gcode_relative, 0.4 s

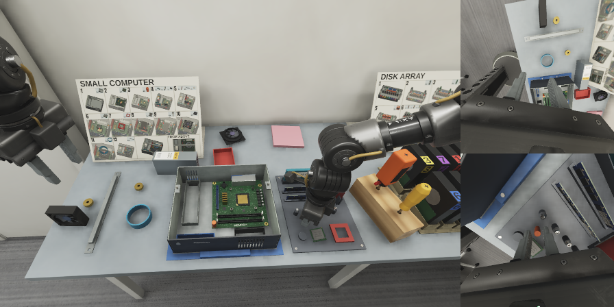R 434 -246 29, 0 0 -100, 86 -51 0, 23. L 430 310 306, 1 0 -100, 93 -37 0, 44. Base. Head -3 47. Camera 130 -4 650, 68 -4 -73, -5 -100 0

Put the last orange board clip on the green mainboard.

T1 G91 G1 X0.4 Y0.2 Z-4.9
